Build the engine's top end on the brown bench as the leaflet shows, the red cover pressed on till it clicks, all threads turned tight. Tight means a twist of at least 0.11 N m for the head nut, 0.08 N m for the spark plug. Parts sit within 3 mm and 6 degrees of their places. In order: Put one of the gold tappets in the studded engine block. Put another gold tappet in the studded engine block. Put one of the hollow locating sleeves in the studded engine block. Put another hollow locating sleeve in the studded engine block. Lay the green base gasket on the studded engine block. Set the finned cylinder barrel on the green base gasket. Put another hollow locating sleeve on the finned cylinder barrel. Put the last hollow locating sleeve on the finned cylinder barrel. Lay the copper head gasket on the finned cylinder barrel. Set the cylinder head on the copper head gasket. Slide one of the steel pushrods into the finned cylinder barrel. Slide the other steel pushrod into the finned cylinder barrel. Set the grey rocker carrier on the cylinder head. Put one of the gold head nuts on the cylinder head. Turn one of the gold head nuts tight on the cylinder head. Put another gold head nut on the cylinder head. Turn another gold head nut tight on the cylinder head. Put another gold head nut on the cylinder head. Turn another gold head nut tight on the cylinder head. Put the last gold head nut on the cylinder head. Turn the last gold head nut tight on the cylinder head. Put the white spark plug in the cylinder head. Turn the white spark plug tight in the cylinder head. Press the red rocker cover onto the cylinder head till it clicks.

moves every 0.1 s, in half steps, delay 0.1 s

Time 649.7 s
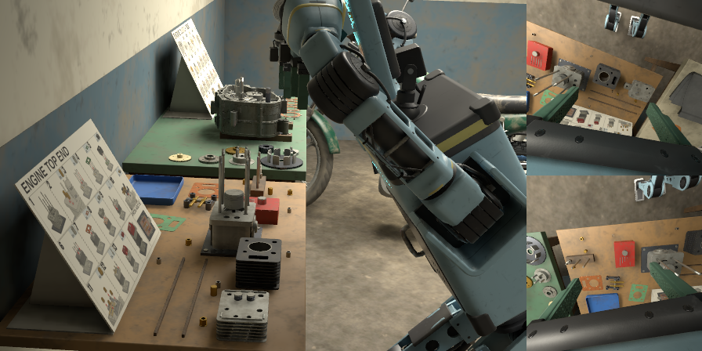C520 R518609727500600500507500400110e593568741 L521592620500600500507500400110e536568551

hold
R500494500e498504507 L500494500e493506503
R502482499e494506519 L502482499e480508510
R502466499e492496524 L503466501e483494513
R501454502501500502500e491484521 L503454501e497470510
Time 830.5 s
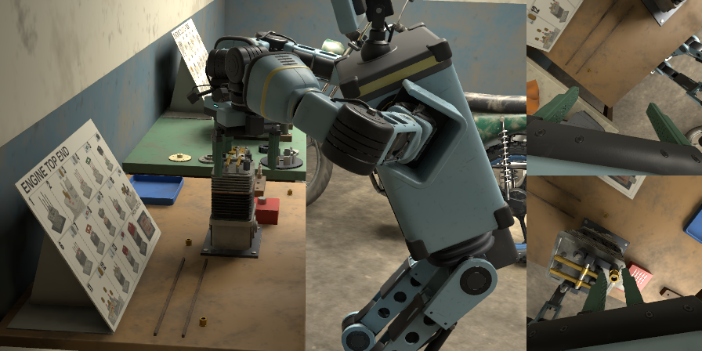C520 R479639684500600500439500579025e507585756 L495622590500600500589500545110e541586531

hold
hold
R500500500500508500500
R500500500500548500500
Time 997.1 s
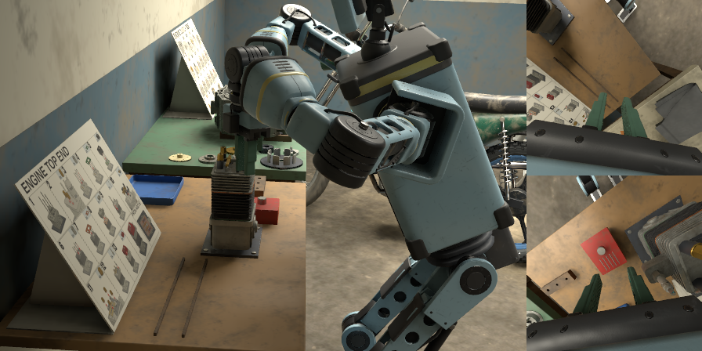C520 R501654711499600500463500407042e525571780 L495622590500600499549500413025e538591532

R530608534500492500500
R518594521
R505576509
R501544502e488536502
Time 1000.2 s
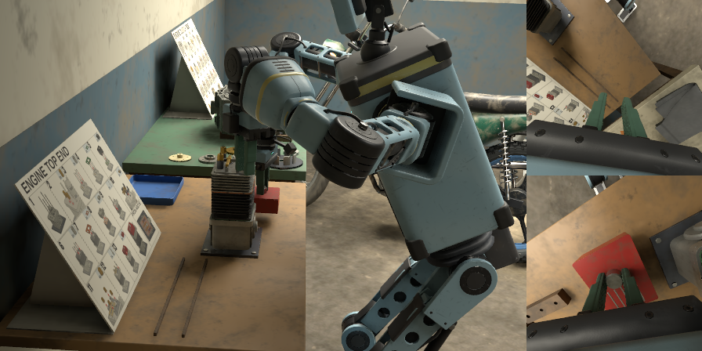C520 R505673716500600500466500406025e524586785 L495622590500600499549500413025e538591532

R497382499
R499382498
R499384498500498500500
R497384497500494500500e527446498
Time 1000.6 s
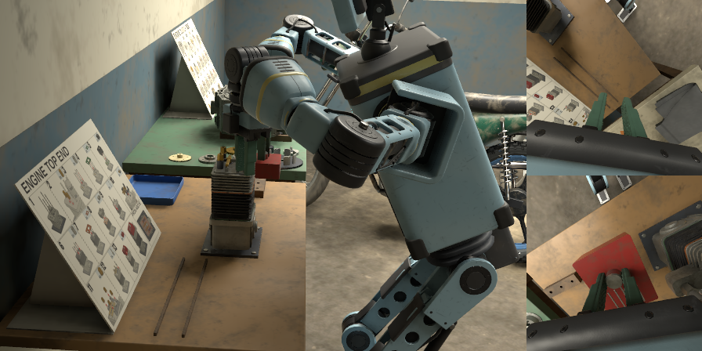C520 R505647716500600500467500406025e530574787 L495622590500600499549499413025e538591532

R493386488500482500500e517450487
R489392476500468500500e504456477
R488418473500462500500e495468474
R488446473500464500500e488480474
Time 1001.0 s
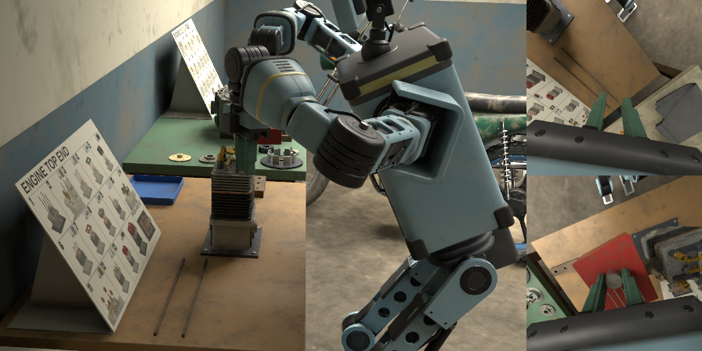C520 R503624712500600500487500401025e532565784 L495622590500600499549500413025e538591532

R487464477500466500500e487486477
R486470473500462500500
R479474456501446502500
R470480437501426502500
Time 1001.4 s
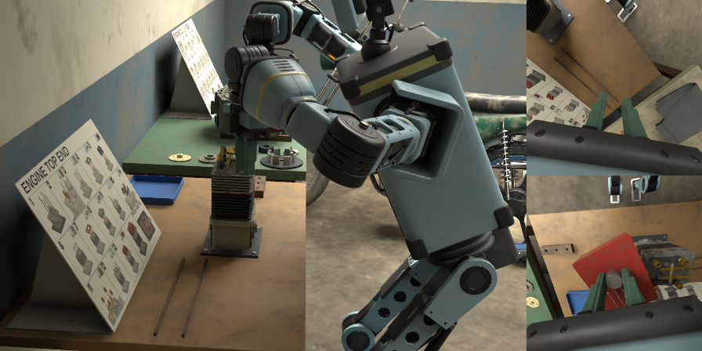C520 R500617705500600500521500402025e527563777 L495622590500600499549499413025e538591532

R462496422500416500500e446508430
R459512413500412500500e445514422
R459524413498412501500e446524420
R461528418498418501500e452530424
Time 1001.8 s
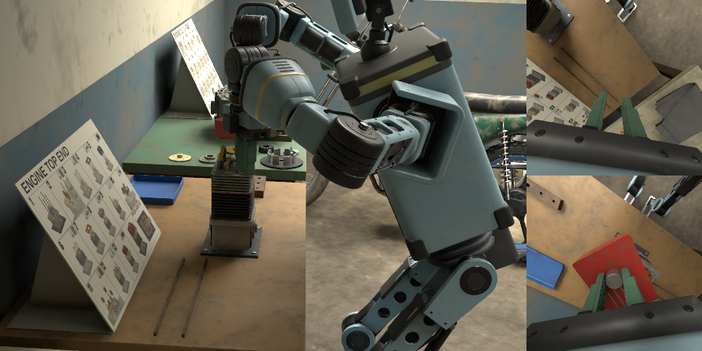C520 R491619686500600500577499436025e515566760 L495622590500600499549499413025e538592532

R469524435499436503500e464528439
R479516455499456503500e478520457
R490508478500476500500e492504478
Re497502491
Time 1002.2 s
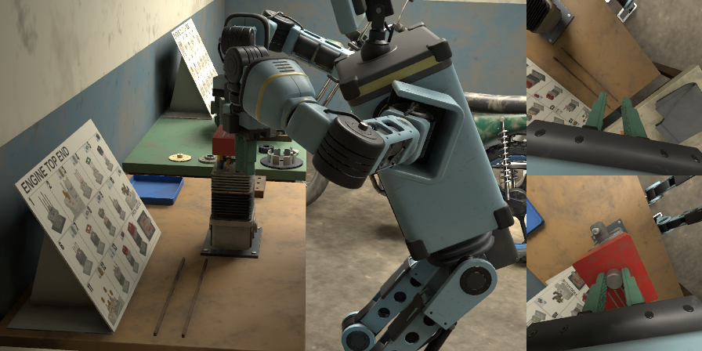C520 R486624676500600500595500467025e510570749 L495622590500600499549499413025e538591532

R500498500
hold
hold
R500502500498500501500
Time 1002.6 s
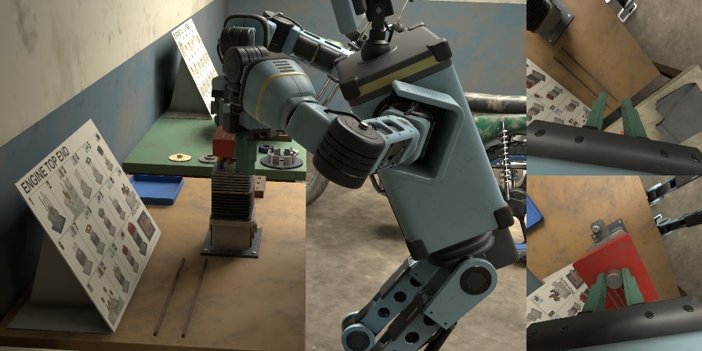C520 R486624676500600500595500467025e510571749 L495622590500600499549499413025e538591532

R498508501
R499522503
R501532502
R500536500
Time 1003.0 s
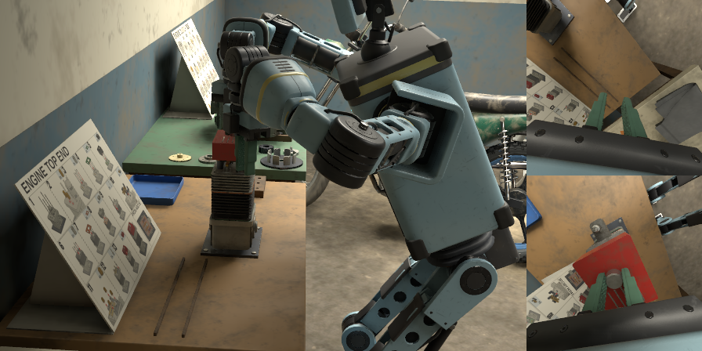C520 R486628676500600499595500468025e509573750 L495622590500600499549500413025e538591532

R500534500e496512500
R500528500e498506501
R502518499
R502508499
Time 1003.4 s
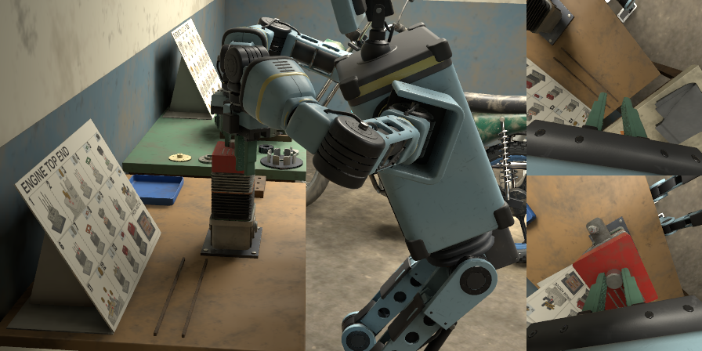C520 R486635676500600499595500468025e508575750 L495622590500600499549499413025e538591532

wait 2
R500506500
R500512500
R500518500
R500522500
R498528501
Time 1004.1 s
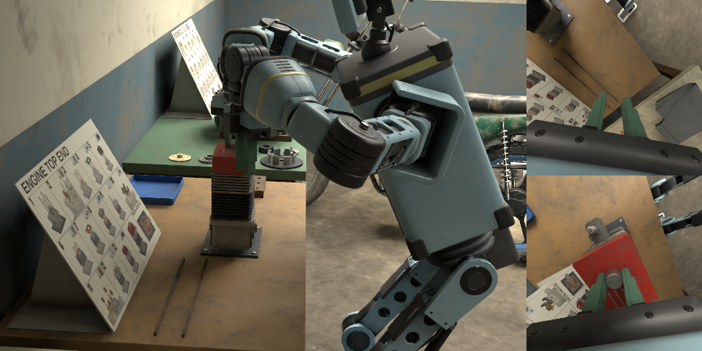C520 R486635676499600499595500468025e508576750 L495622590500600499549500413025e538591532

R500532500
hold
hold
R500520500
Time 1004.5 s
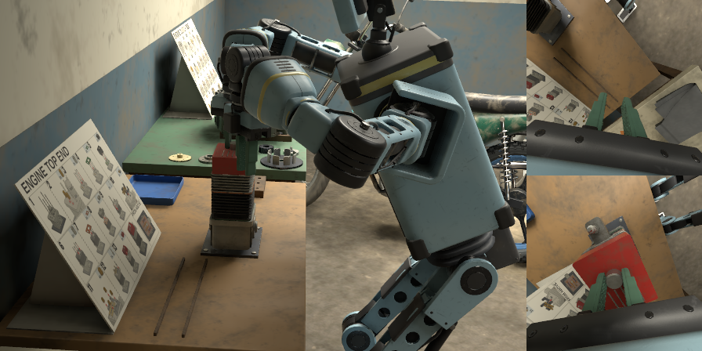C520 R486635676499600498595500468025e508576750 L495622590500600499549500413025e538591532

R500510500
R500502500
R500498500
R500492500
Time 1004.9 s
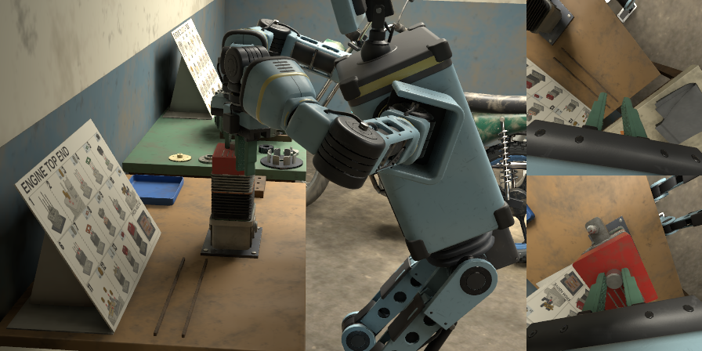C520 R486635676500600499595500468025e508576750 L495622590500600499549500413025e538592532

R500490500
hold
hold
R500490500500502500513
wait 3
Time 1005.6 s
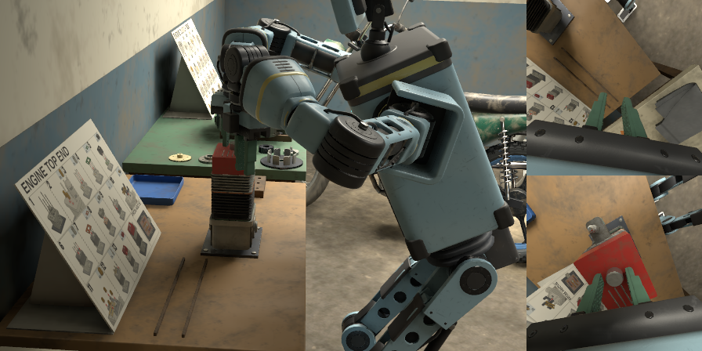C520 R486633676499600499594500467038e508575750 L495622590500600499549500413025e538591532

hold
hold
hold
R505478519500502500500
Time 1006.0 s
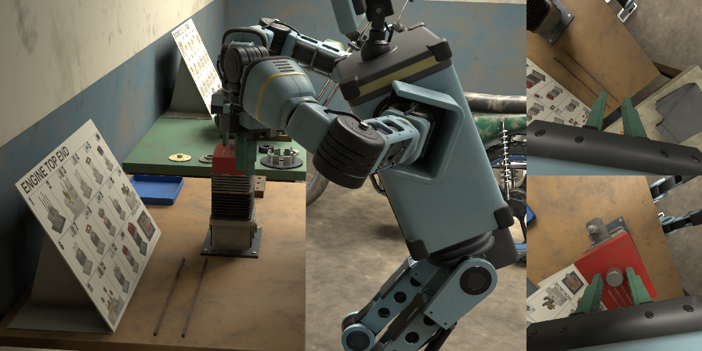C520 R486634676500600499594500467038e508575750 L495622590500600499549499413025e538591532

R510458543500508500500
R518464577500514500500e533480571
R525482606500518500500e546488596
R529490617500522500500e556498605
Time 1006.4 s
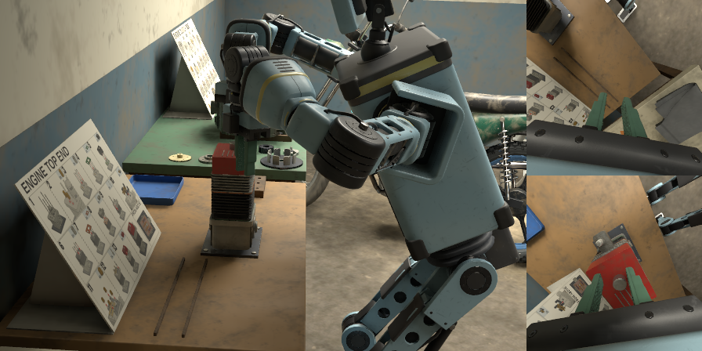C520 R489627688499600499592500460038e515572766 L495622590500600500549500413025e538591531

R529490617500522500500e564506602
R527490618501522497500e571510597
R527490618501520497500e577514591
R529490617502520499500e583518586
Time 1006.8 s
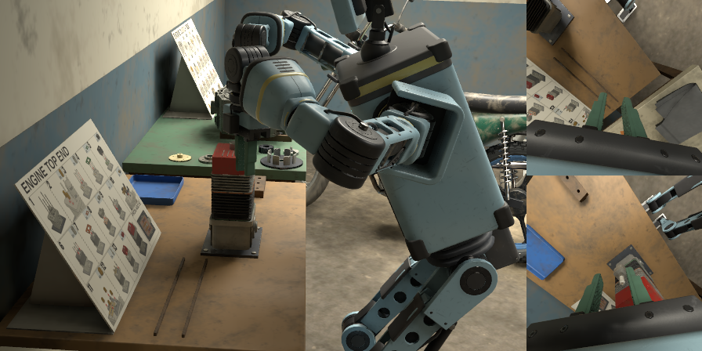C520 R495625715499600499583500445038e531574788 L495622590500600500549500413025e538591532

R530490619502522499500e586524577
R527490618502522499500e588532570
R526490614502520499500e588530559
R522492599501518497500
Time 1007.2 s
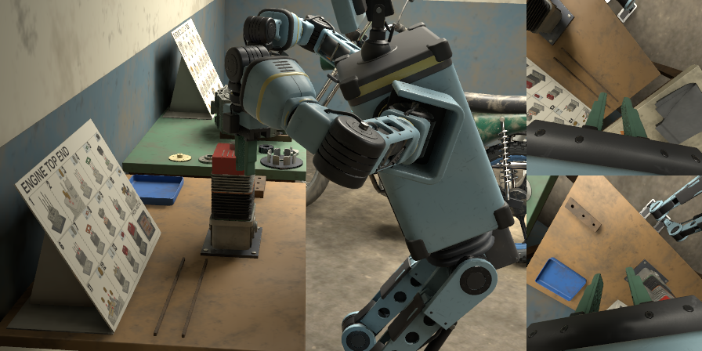C520 R501622741499600499573500432038e550580803 L495622590500600499549500413025e538591532

R518494577499514498500
R509496541500508500500
hold
hold
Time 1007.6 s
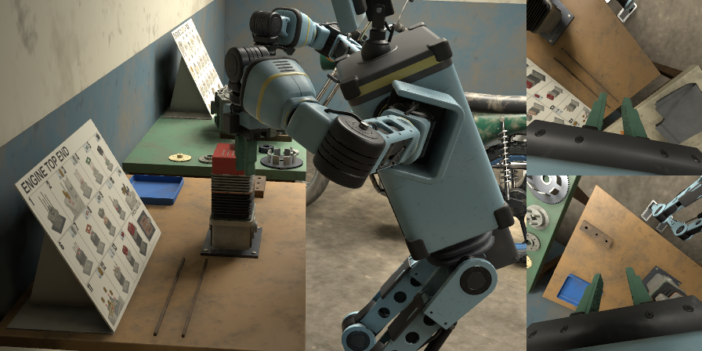C520 R504621755499600499567499426038e558584807 L495622590500600499549500413025e538591532

R500500500502500499500
hold
R500500500
hold
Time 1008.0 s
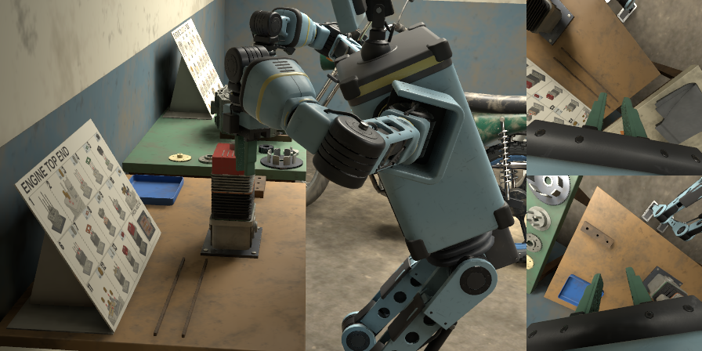C520 R504621755500600500567500426038e558584807 L495622590500600499549499413025e538591532

hold
hold
hold
hold
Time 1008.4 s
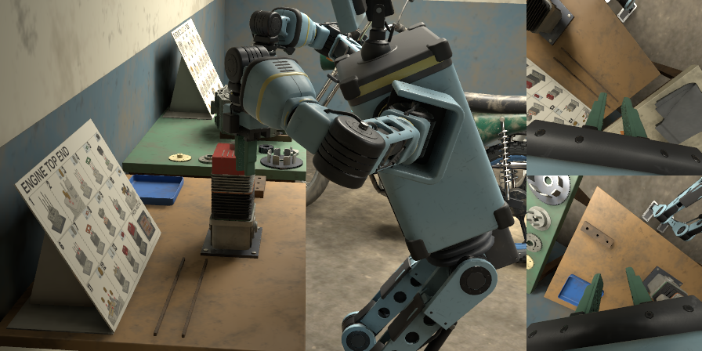C520 R504621754500600500567500426038e558584807 L495622590500600499549500413025e538591532

hold
hold
hold
hold
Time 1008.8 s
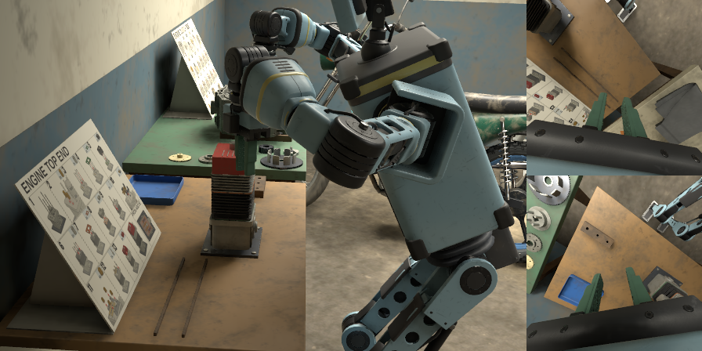C520 R504621754500600500567500426038e558584807 L495622590500600499549500413025e538591532

done
